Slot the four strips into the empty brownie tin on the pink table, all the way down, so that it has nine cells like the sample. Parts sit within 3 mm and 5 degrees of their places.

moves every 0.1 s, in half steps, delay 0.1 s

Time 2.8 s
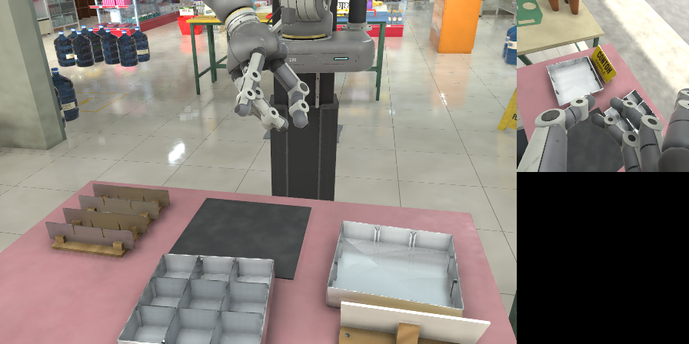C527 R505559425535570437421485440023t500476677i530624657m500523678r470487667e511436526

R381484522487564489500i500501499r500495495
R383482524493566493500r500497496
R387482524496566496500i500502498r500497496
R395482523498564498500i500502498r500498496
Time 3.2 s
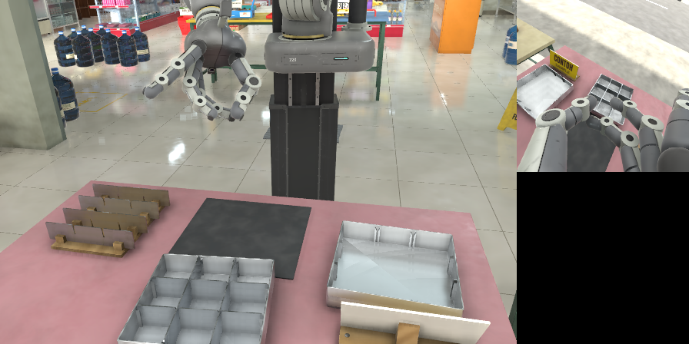C527 R481556430508564423403488480022t500477676i530623658m500523678r470482662e510434531

R401484522500562498500r500498496
R411486521500558498500r500498496
R422490520500552498500r500498496e531498487
R428492519500548498500r500498496
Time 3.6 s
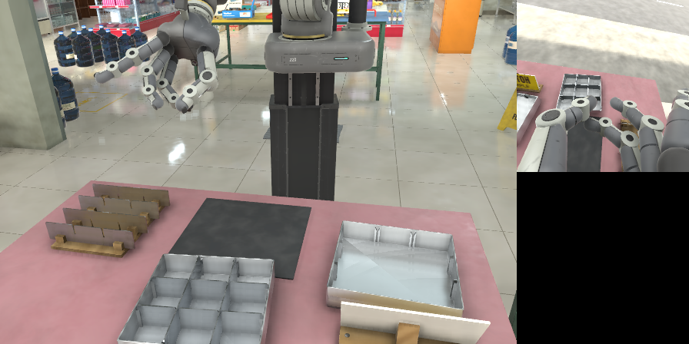C527 R457553436473564428405491529022t500477676i530622659m500523678r470479656e516433533

R438496516500544498500r500498496
R450500515502536498500r500498496
R460502514502530498500r500498496
R463504512502528498500r500499496
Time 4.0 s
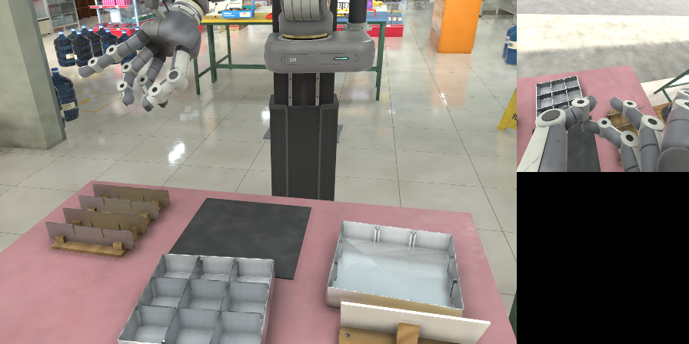C527 R445553439457565438415493552022t500477676i530622659m500523678r470477652e519433530

R463506512504530498500r500499496
R448514521507540493500r500499496
R428522531509556487500r500499496
R422536538512560483500r500499496
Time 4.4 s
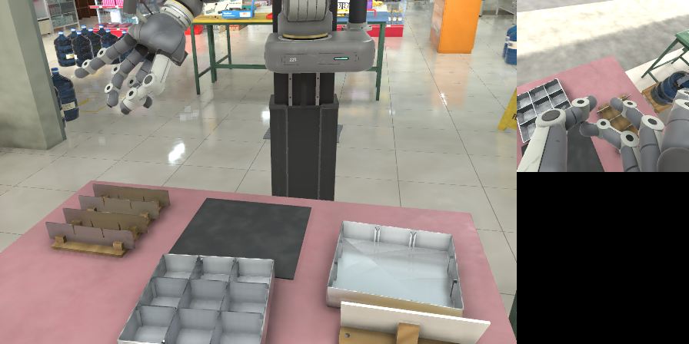C527 R432557446444572458436495577022t500477676i530622659m500523678r470475646e528438516

R423550544510560479500r500499496
R431566547508558479500r500499496
R441580550506554479500r500499496
R453594547504550480500r500499496
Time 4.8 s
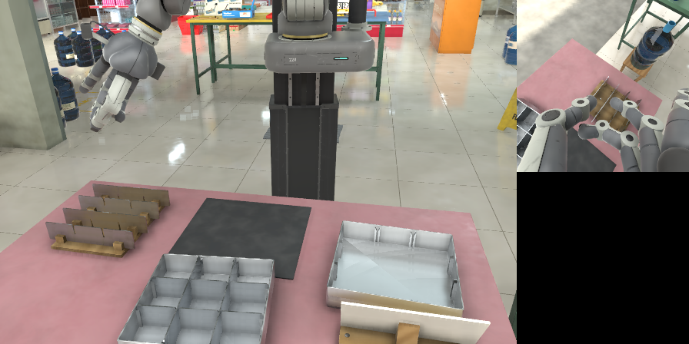C527 R417572457445583488475497597022t500477676i530622659m500523678r470474641e516447505

R463606548500548482500r500499496
R477612544497542486500r500500496e423558468
R490612537497536492500r500500496e433560471
R499602528498530496500r500500496e449558473
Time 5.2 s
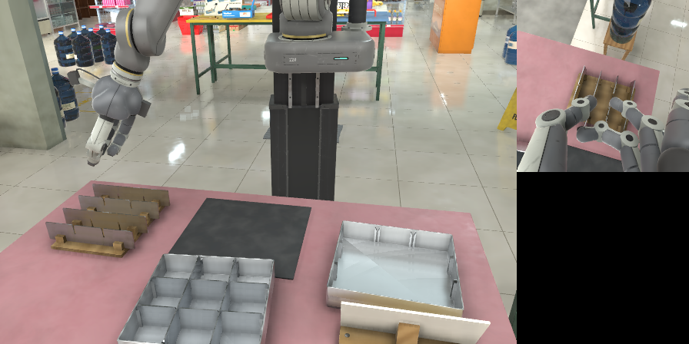C527 R411596467453588505508499600022t500477676i530622659m500523678r470474636e499460497

R506584519498524498500r500500496e464550476
R509560513498516498500r500500496e478536482
R507538509498510500500r500500496e489524487
R506520505498506500500r500500496
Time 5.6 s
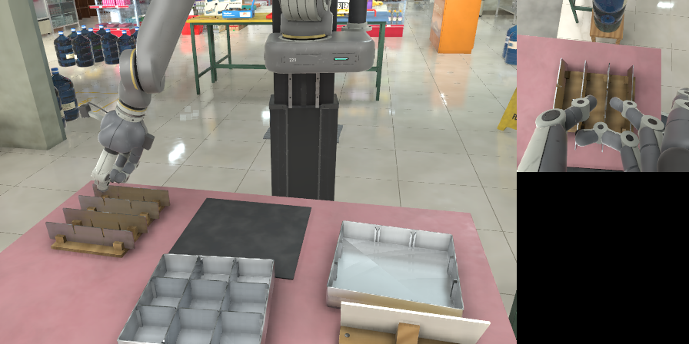C527 R412611470456589510522500598022t500477676i530622659m500523678r470473631e493469493

R502508502r500500496
Rr500500496
Rr500500496
Rr500500496
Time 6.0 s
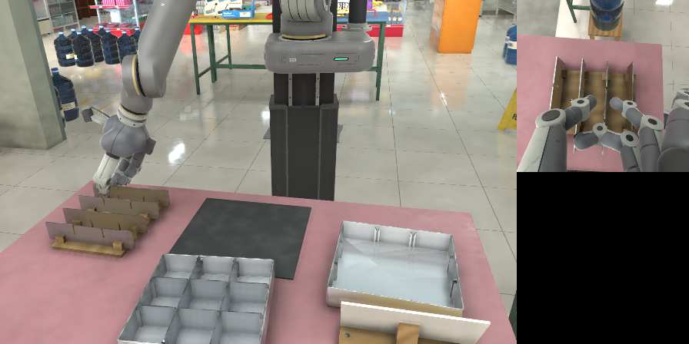C527 R413612470456589510523500597022t500477676i530622659m500523678r470474626e493470492

Rr500501496
Rr500501496
Rr500501496
hold
R502504500
R502510500
R506520505e497512492
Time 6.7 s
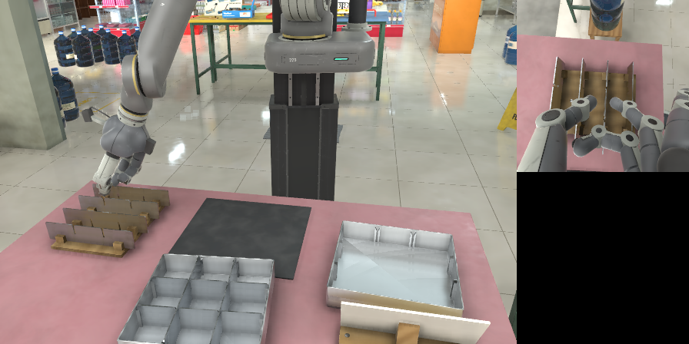C527 R413612471456589510523500597022t500477676i530623659m500523678r470475619e493471492

R511530507500502502500e495516489
R511540507e493524487
R506542503e491530485
R504538500e489526489
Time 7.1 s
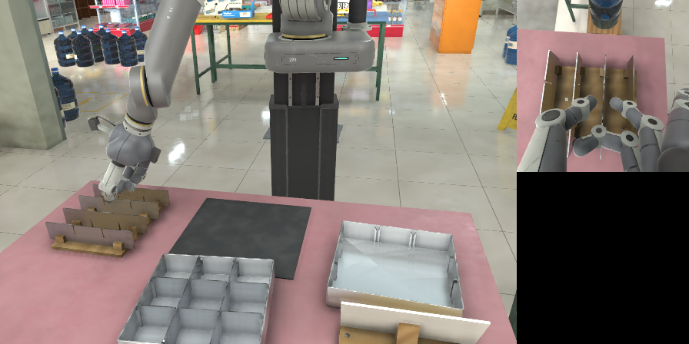C527 R415620472455589511524500597022t500477676i530623659m500523678r470475619e491475489

R502526500e491518493
R500514502e494510497
Re498504500
hold
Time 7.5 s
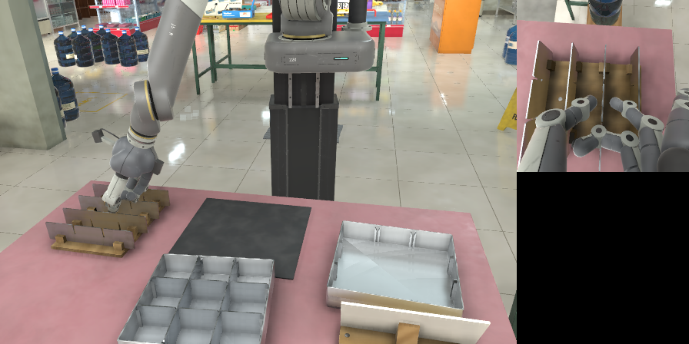C527 R415625472455589511523500597022t500477676i530623659m500523678r470475619e490478488

hold
hold
Rt500514498m500488496
hold
Rt500514497m500488496
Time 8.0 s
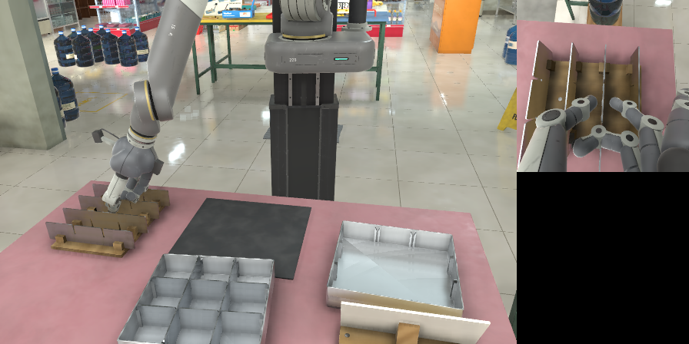C527 R415625472455589510523500597018t500480676i530623659m500520677r470475619e490478488

Rm500490497
Rt500508497m500490496
Rt500510496m500490496
Rt500514493
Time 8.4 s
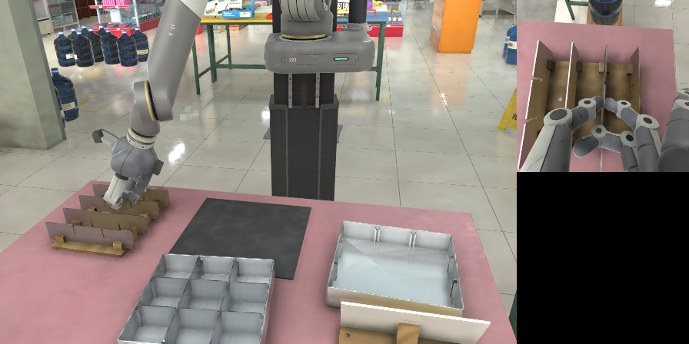C527 R415625472455589510523500597000t500490674i530623659m500511674r470475619e490478488

Rt500512495
Rt500507497
Rt500506497
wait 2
R502488500
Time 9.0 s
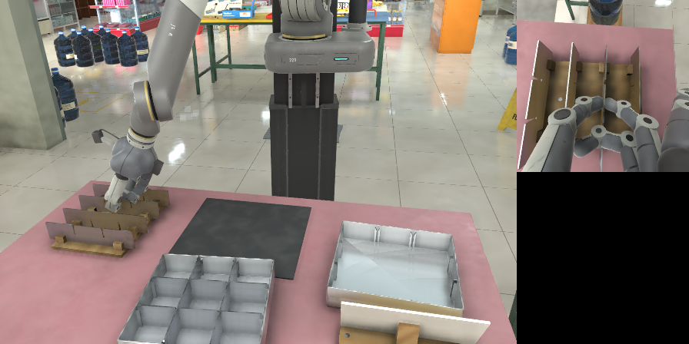C527 R415625472455589510523500597000t500490675i530623659m500511674r470475619e490478488

R502474500
R500456500
R500440500
R504424496
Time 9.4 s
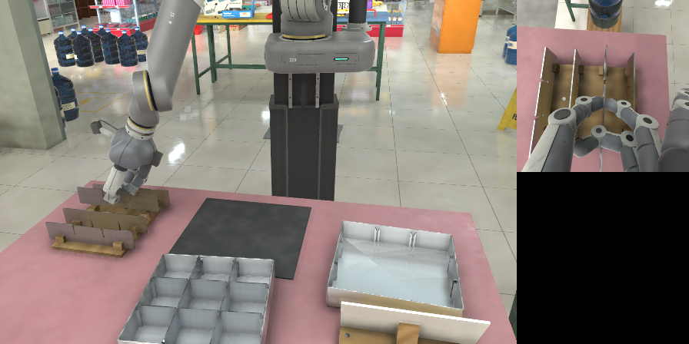C527 R415616472455589510523501597000t500490675i530623659m500511674r470475619e490471493

R513414493502500502500e527440533
R534414483503502508500e559446512
R557422472505502513500e580454500
R574436461506502519500e585468493
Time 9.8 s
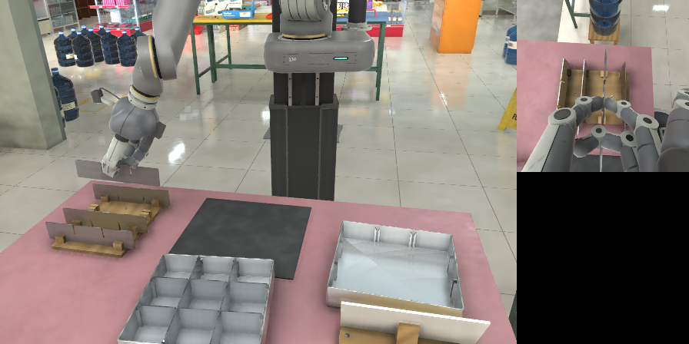C527 R422598469451586512524500597000t500490675i530623659m500511674r470475619e502458498

R585452457508502523500e590482481
R591466453508502523500e598498470
R596476452508502523500e600510466
R597484452508502523500e592520469
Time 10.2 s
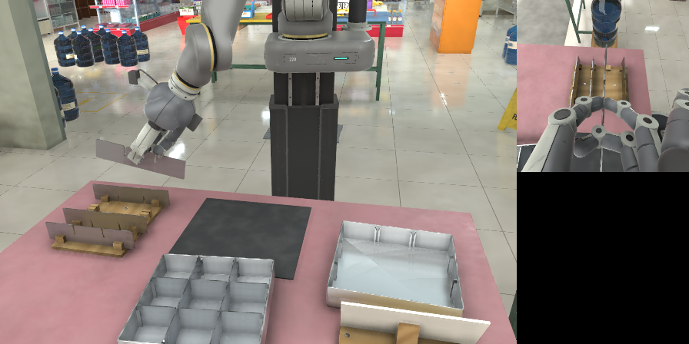C527 R441589459437576516525500597000t500490675i530623659m500511674r470475619e522456493

R597490452506502521500
R597494452505502515500
R596496452503502508500
R594498451
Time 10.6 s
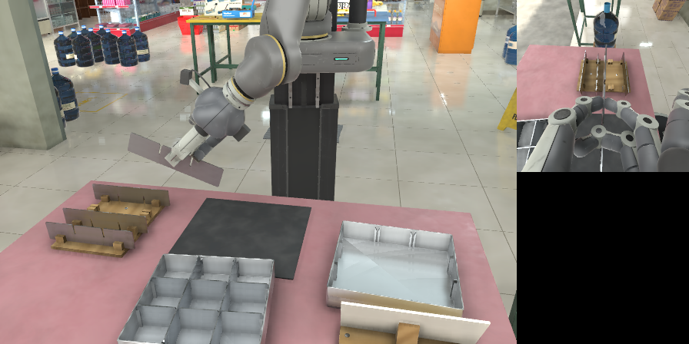C527 R463587449429568519526500597000t500490675i530623659m500511674r470475619e538461489

R594500451
R595502454
R596500452e521518488
R593500453502502500500e504520484
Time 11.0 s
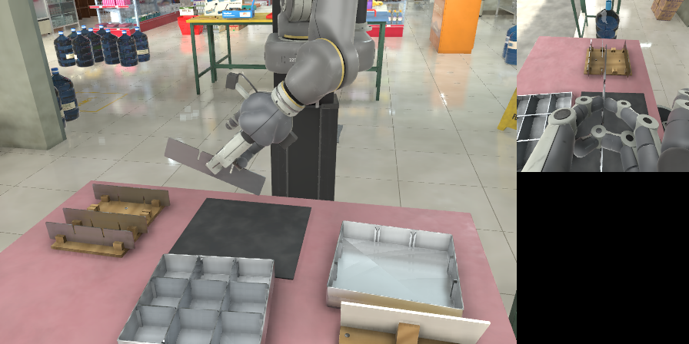C527 R484587438429568519526500597000t500490675i530623659m500511674r470475619e545464487

R591500453e500524482
R594500451e498526480
R595500454e494530477
R593502453498502498500e495534475
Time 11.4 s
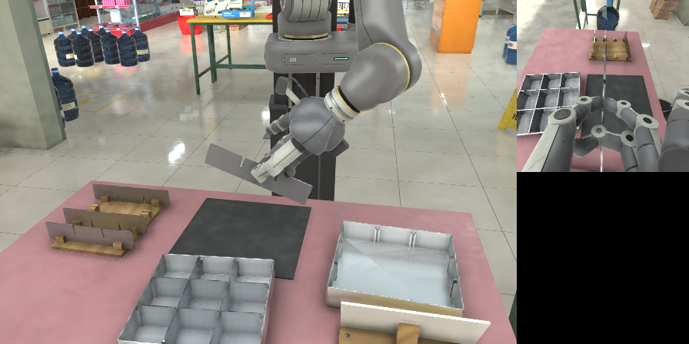C527 R503587429429568520527500596000t500490675i530623659m500511674r470475619e545468484

R591504453498502496500e491540475
R591504453497500492500e481540474
R591508453495500485500e472540475
R589510453494502479500e468540477
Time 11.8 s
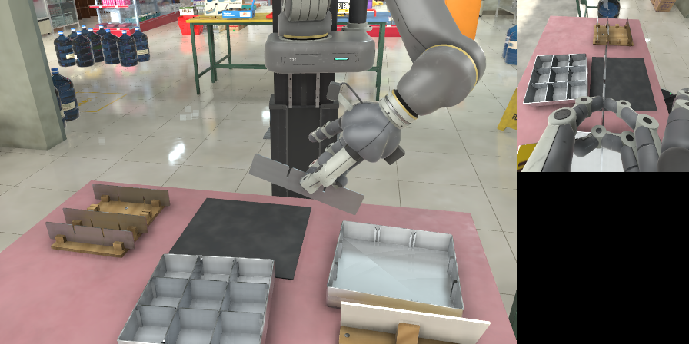C527 R526588418434572519528500596000t500490675i530623659m500511674r470475619e541478477

R589516455492502477500e468544477
R587524455492500477500e478550478
R585534457492500477500e486558476
R579548460492500479500e491568475
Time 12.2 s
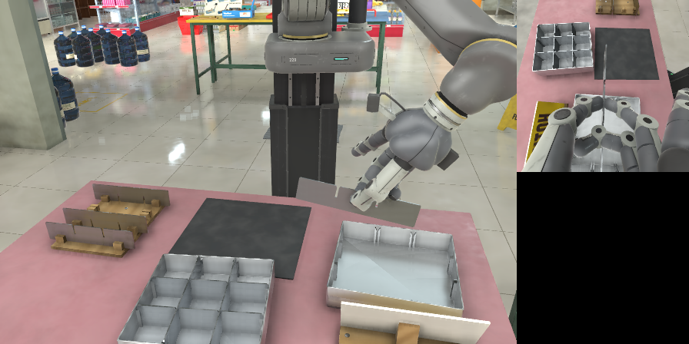C527 R544592409446582517529499596000t500490675i530623659m500511674r470475619e537487473

R568560465494500481500e498572478
R547566477495500485500
R530564487495500491500
R513550493
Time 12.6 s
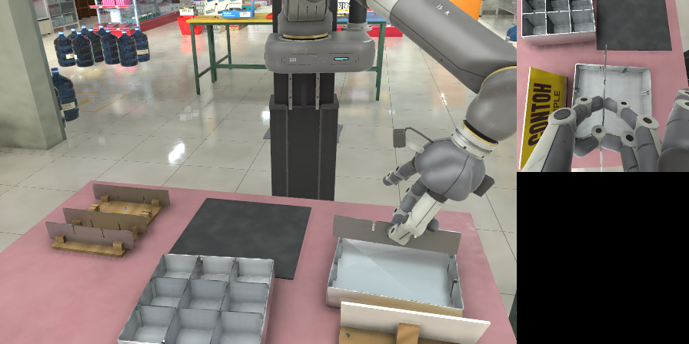C527 R558607403456589515530499595000t500490675i530623659m500511674r470475619e539504468

R504534498
R500516500
hold
hold
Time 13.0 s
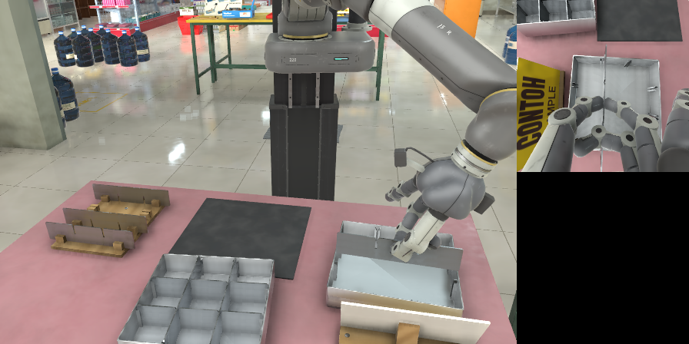C527 R558612402456589514530500596000t500490675i530623659m500511674r470475619e540507467

hold
hold
R498500498500500496500
R496502496501500490500
R493504493499500486500
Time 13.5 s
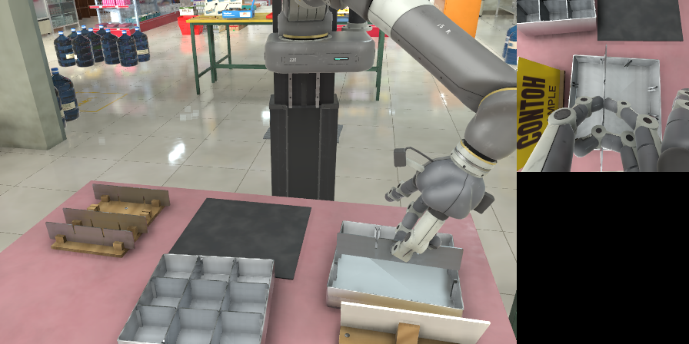C527 R558612402458589514529499596000t500490675i530623659m500511674r470475619e539507467

R493506493499500488500
R498508498
R500510500
R500510500
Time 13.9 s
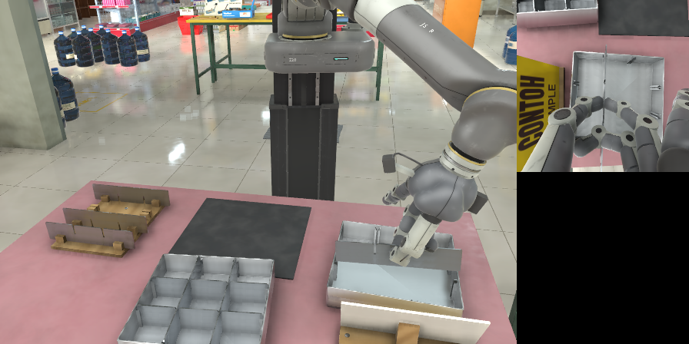C527 R557614401465592514529497596000t500490675i530623659m500511674r470475619e535507467

R498510502
R496510502
R498510502
R500510500502500502500
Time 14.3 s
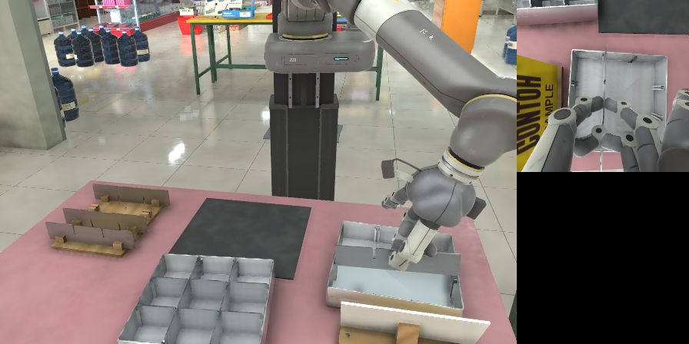C527 R557616401464592514529497596000t500490675i530623659m500511674r470475619e534509467

R502510500502500504500
R504510498501500506500
R502510498501500506500
R502510500
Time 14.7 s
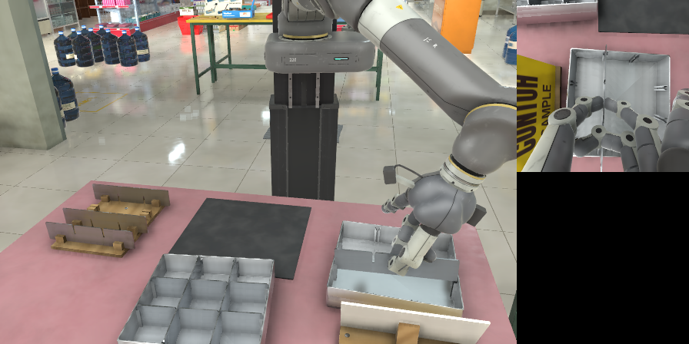C527 R557618401461591515529497596000t500490675i530623659m500511674r470475619e538513466

R500510500500500504500
R500510500
R504510500502500502500
R502510500502500502500
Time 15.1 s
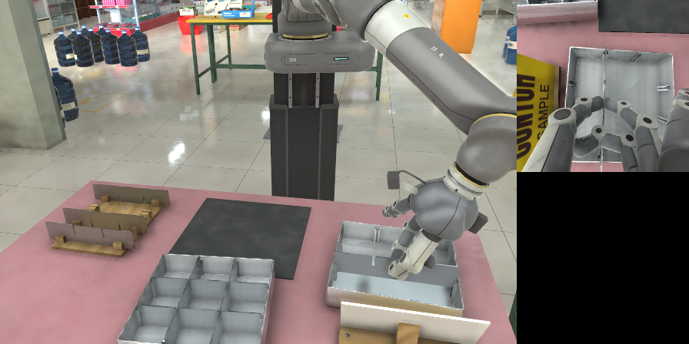C527 R557621401459590515530497595000t500490675i530623659m500511674r470475619e541516466

R500510500e500516498
R500510500e496512500
R500510500e498510500
R500510500e498510500
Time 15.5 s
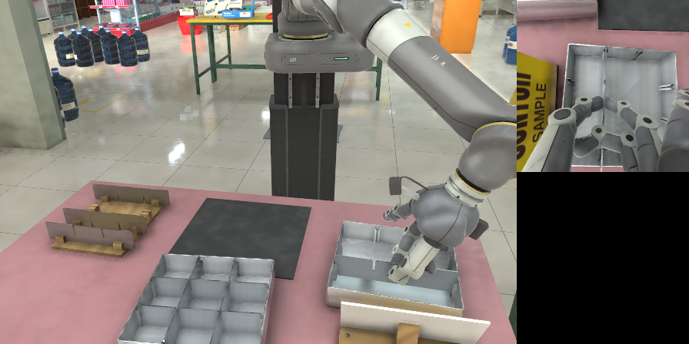C527 R558623401458590516530497595000t500490675i530623659m500511674r470475619e541518466

R500510500e498510500
R500510500e494514499
R500508500
R500506500
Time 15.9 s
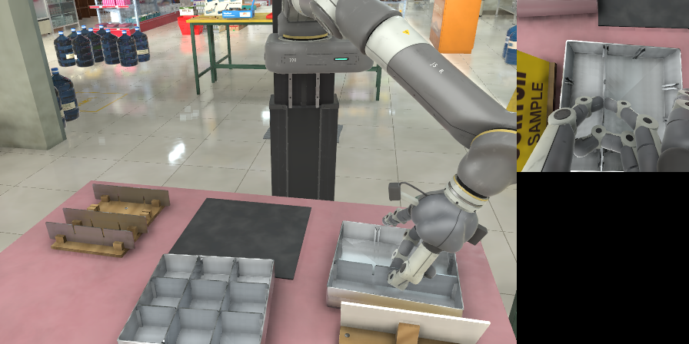C527 R558626401459590516530497595000t500490675i530623659m500511674r470475619e540521466

hold
hold
Rt500491501m500505499
hold
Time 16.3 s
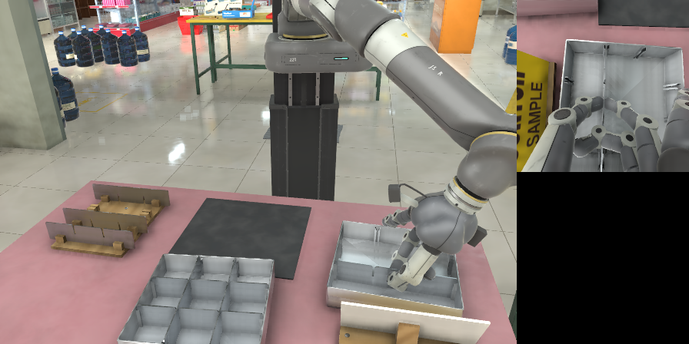C527 R558626401458590516530497595000t500489674i530623659m500511674r470475619e540521466

Rm500505499
R500502502t500496500m500506499
Rm500508501
Rr500500501
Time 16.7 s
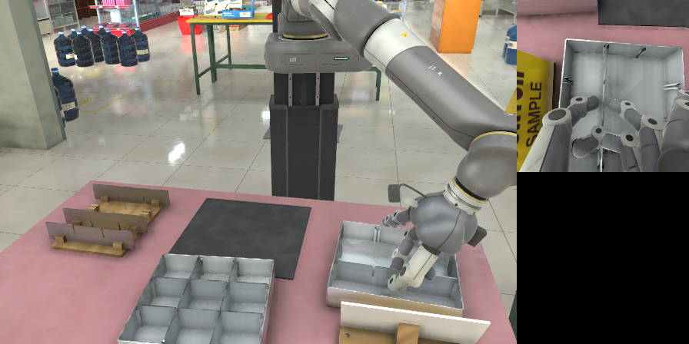C527 R558626401459590516530497595014t500481677i530623659m500518673r470475618e540521466

Rm500504501r500500502
Rr500501502
Rr500501502
Rr500501502
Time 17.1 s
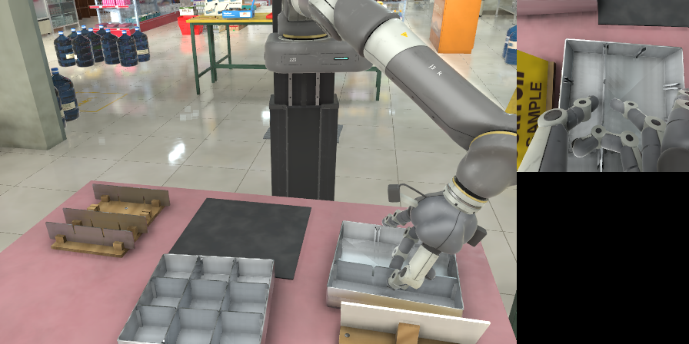C527 R558626401459590516530497595018t500481675i530623659m500522674r470474619e540521466

Rr500501502
hold
Rr500501501
R500492500
R498476500
R496452502m500500501r500500499
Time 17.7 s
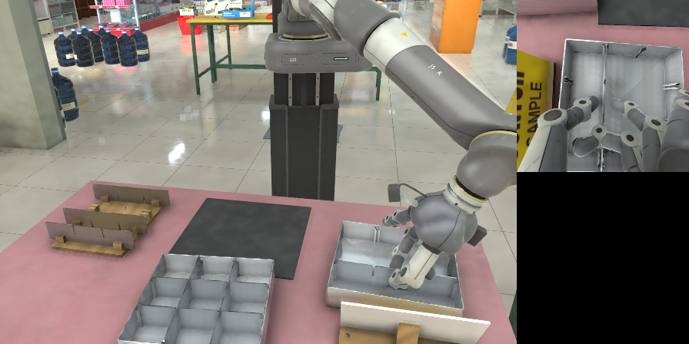C527 R558625401459590516530497595018t500482675i530623659m500522674r470475620e539519466

R487434505502500504500m500499502r500499499
R465426510503500510500m500498502
R442428516505498515500m500499502
R421440522508498521500m500500502
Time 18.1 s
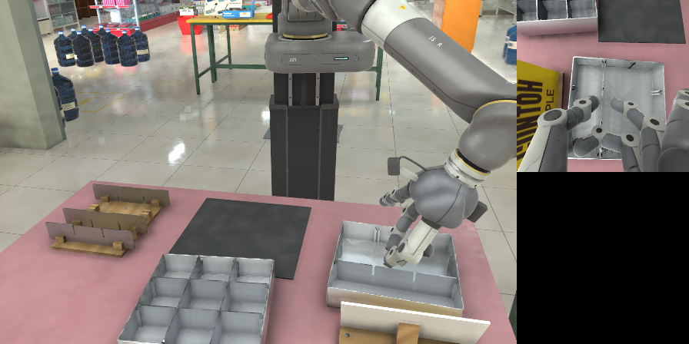C527 R552610402454587516529498596017t500481675i530623659m500522676r470475619e535507467

R409454527509500527500m500501502e479470506
R405470528509500529500e477482504
R400480530509500529500
R396486531509500525500
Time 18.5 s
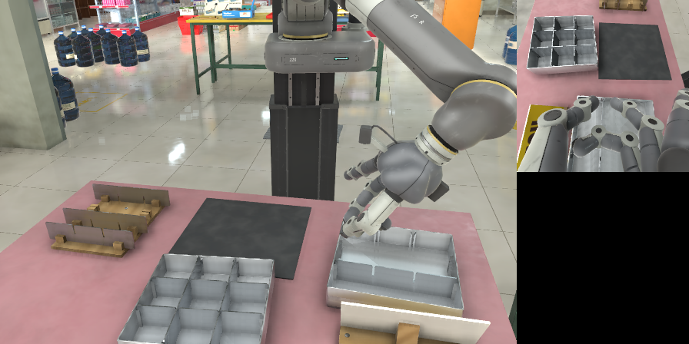C527 R532601408438576519528498596018t500481675i530623659m500523678r470475619e529500469

R396490529508498523500
R396496529504498517500e453484509
R396496529503500508500e438480514
R394498531502500504500e432476519
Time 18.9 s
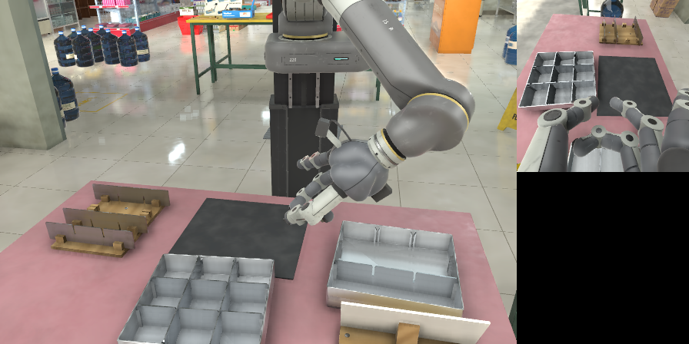C527 R512599414428566521527499596018t500481675i530623659m500523678r470475619e522497470

R396500531e431474523
R396500531e431476527
R396498531500498500500e433478529
R396500531e434480531
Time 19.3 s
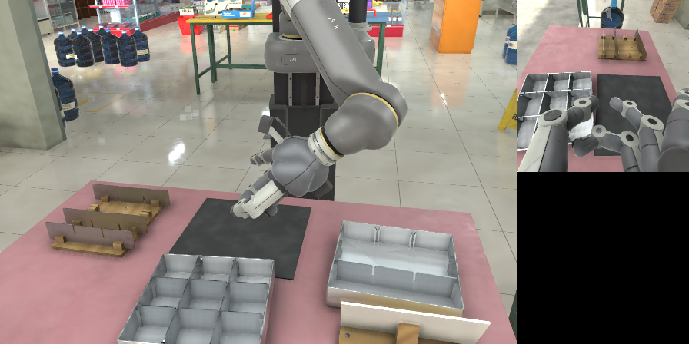C527 R488599420427565521527499596018t500481675i530623659m500523678r470475619e507491475

R396500531e438484532
R396500529e440486534
R396500531498498500500e438488538
R394500531497498494500e431484547
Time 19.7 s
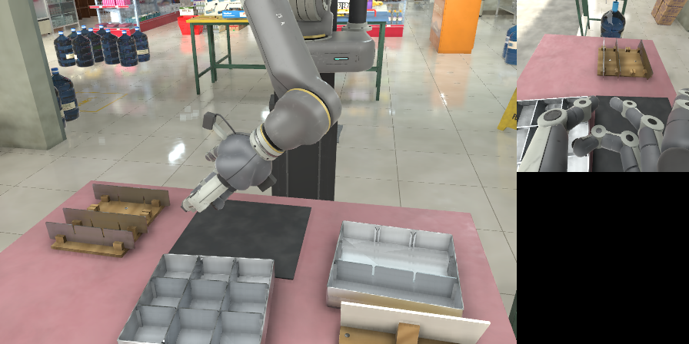C527 R462599427427565521526499597018t500481675i530623659m500523678r470475619e489487484

R396502531495500487500e426486557
R394504531494498481500e421488566
R396510531492498477500e418492574
R394512531493498475500e418502578
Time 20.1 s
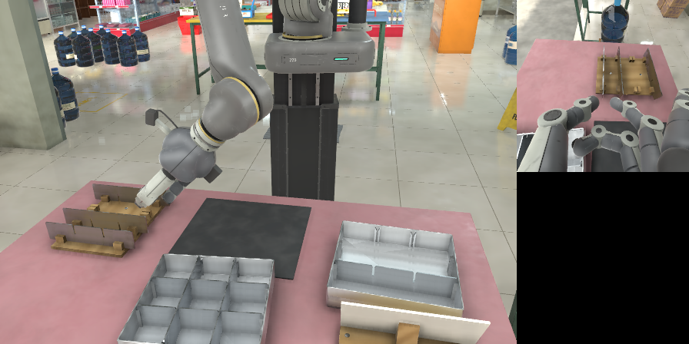C527 R439600434434573518525499597018t500481675i530623659m500523678r470475619e472485498

R394520531491498473500e421514578
R400532530491498473500e428528571
R409542527492498477500e437542560
R430552519494498483500
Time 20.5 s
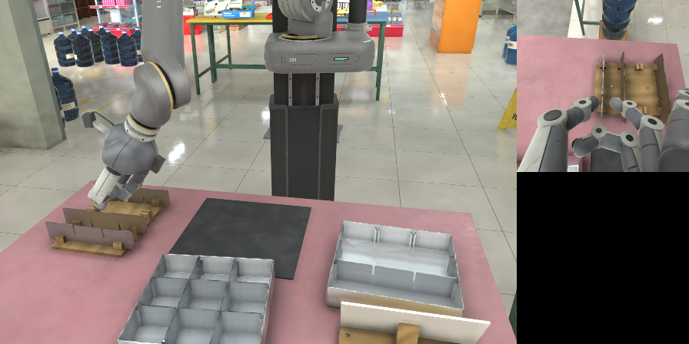C527 R416606440450585513524499597018t500481675i530623659m500523678r470475619e456491512

R452556513495500491500
R477546506498500496500
R494530501
R500514500
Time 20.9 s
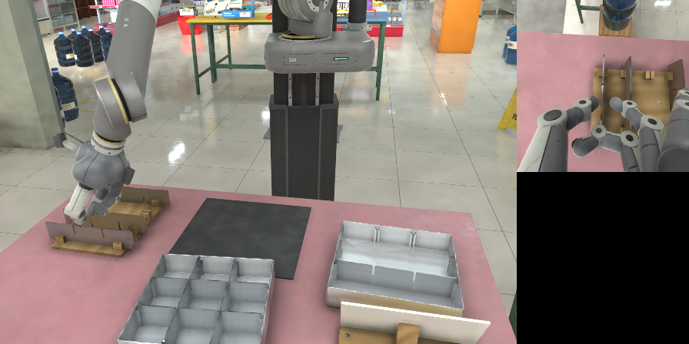C527 R408616443456589512524499597018t500481675i530623659m500523678r470475619e452498514

hold
hold
hold
hold
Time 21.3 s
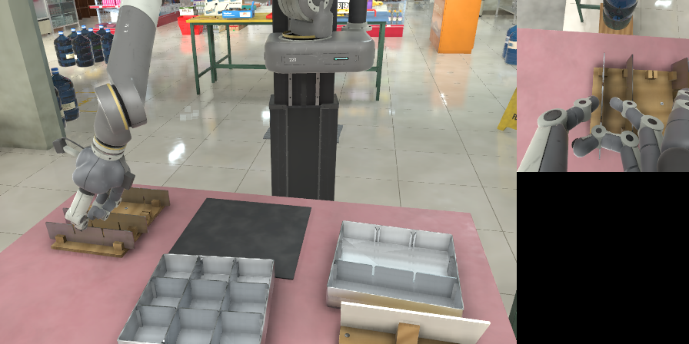C527 R407618443456589511524499597018t500481675i530623659m500523678r470475619e452499514

R502506500498500500500
R502514500
R502524500
R502528498
R502524498
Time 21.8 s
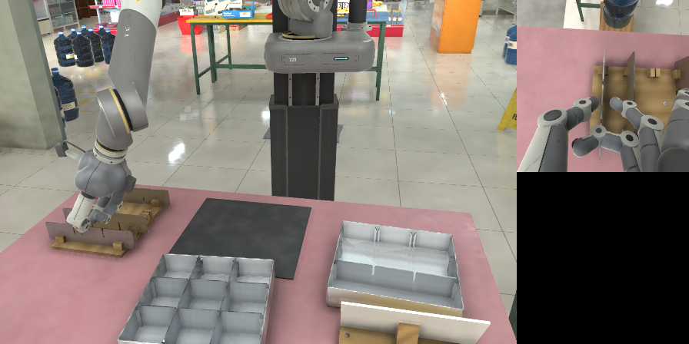C527 R408622443456589511524500597018t500481675i530623659m500523678r470475619e452502513

R500516500
hold
R500502500
hold
